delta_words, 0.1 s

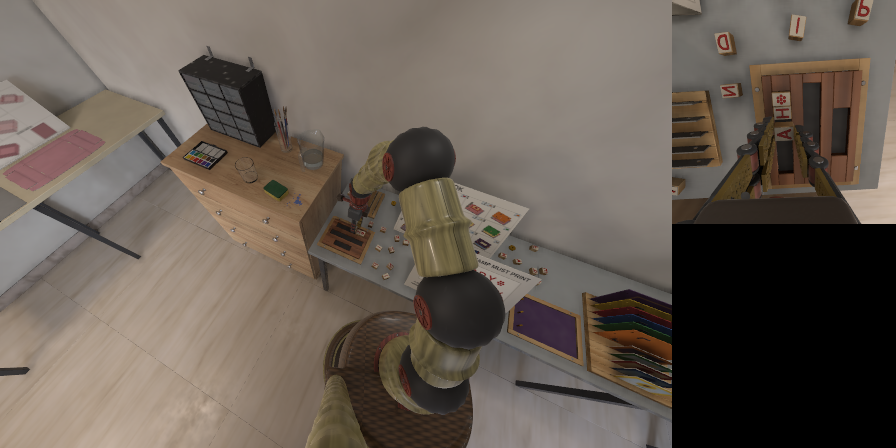R 88 887 506, -1 100 -1, -45 -1 -89, 25. Base. Camera 957, 0 86 50, 100 0 0

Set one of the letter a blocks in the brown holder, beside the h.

R down 1 tipright 1 close 5
